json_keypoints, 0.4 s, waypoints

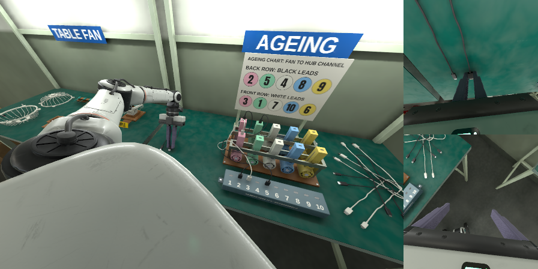R 385 -352 282, 24 -11 -97, -42 -91 0, 128. L 296 570 23, -38 -32 -87, 64 -77 0, 15. Base. Head 52 42. Camera 121 66 560, 45 59 -67, 79 -61 0
{"right": {"points": [357.1, -339.3, 398.2, 416.5, -285.3, 282.3, 354.2, -419.6, 282.3]}, "left": {"points": [341.2, 607.9, 127.0, 306.9, 556.5, 22.6, 284.6, 583.2, 22.6]}, "base": [0.0, 0.0, 0.000], "head": [0.914, 0.734]}

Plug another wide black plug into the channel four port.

{"right": {"points": [356.7, -339.7, 398.1, 416.1, -285.7, 282.2, 353.8, -419.9, 282.3]}, "left": {"points": [341.2, 573.1, 174.3, 302.2, 527.3, 70.0, 289.2, 542.8, 70.0]}}
